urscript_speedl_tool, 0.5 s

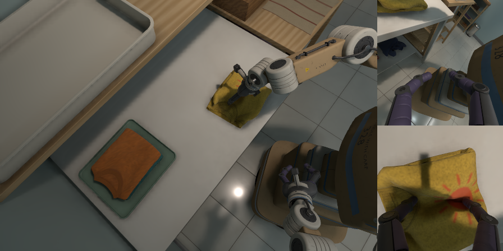R 157 806 431, -11 97 22, 81 -4 59, 93, tips 0 -55 146, 0 55 147. L 317 776 134, 33 65 69, 89 -46 1, 34, tips 0 26 146, 0 -25 147. Base. Camera 826, -6 93 35, 100 6 0

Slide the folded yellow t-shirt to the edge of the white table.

speedl(in_tool([0.000, 0.000, 0.000, 0.00, 0.00, 0.00]), a=5) # right
rq_move(69) # right
set_thumb([0.000, -0.002, -0.001]) # right
set_index([0.000, 0.000, 0.000]) # right
speedl(in_tool([0.000, 0.000, 0.000, 0.00, 0.00, 0.00]), a=5) # left
rq_move(187) # left
set_thumb([0.000, 0.000, 0.000]) # left
set_index([0.000, 0.000, 0.000]) # left
set_base([-0.024, 0.009, 0.000])
